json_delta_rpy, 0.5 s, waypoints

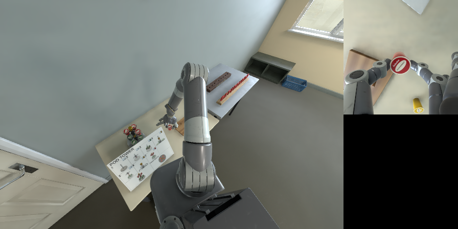R 549 -97 900, 5 4 -100, 70 71 7, 34, tips 0 -31 175, 30 114 166, 0 26 178, -30 112 168. Base. Camera 9 125 1818, 57 -26 -78, -41 -91 0

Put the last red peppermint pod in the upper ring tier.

{"arm": {"position": {"x": -1.7, "y": 33.1, "z": 116.1}, "rotation": {"roll": 0.1, "pitch": 0.1, "yaw": -0.1}, "grip": 0.13, "thumb": {"thumb_x": 0.0, "thumb_y": 9.3, "thumb_z": -2.5}, "index": {"index_x": 0.0, "index_y": -15.0, "index_z": 9.4}, "middle": {"middle_x": 0.0, "middle_y": -13.6, "middle_z": -4.4}, "ring": {"ring_x": 0.0, "ring_y": -8.4, "ring_z": 5.0}}, "base": {"forward": 0.2, "left": 0.0, "turn_left": 0.0}}
